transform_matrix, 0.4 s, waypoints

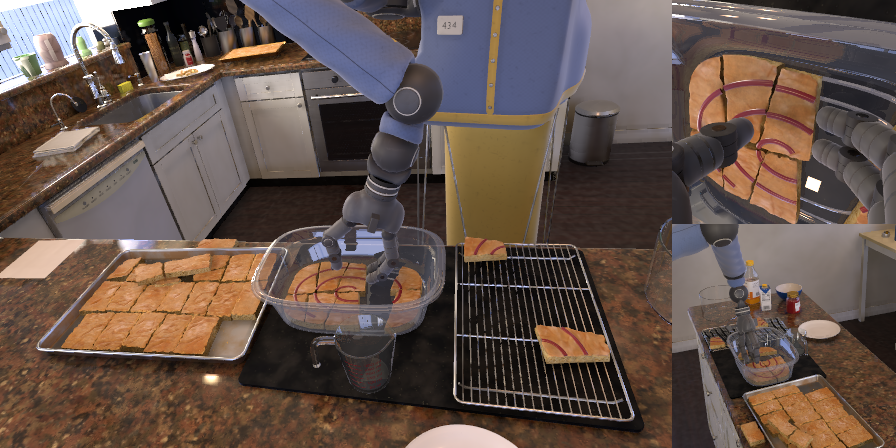R 671 -81 61, 16 -34 -93, -38 85 -37, 51, tips 0 -37 176, 15 36 178, -15 36 178. Base. Camera 1229 297 615, -67 -49 -55, -50 85 -15
matrix: -0.912 -0.379 0.158 0.671 -0.411 0.848 -0.335 -0.081 -0.007 -0.370 -0.929 0.061; gripper: 0.051; thumb: 0.000 -0.037 0.176; index: 0.015 0.036 0.178; middle: -0.015 0.036 0.178
base: 0.000 0.000 0.000

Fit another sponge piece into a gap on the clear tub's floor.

matrix: -0.881 -0.452 0.138 0.668 -0.473 0.841 -0.264 -0.054 0.004 -0.298 -0.955 0.122; gripper: 0.056; thumb: 0.000 -0.040 0.176; index: 0.015 0.038 0.178; middle: -0.015 0.038 0.178
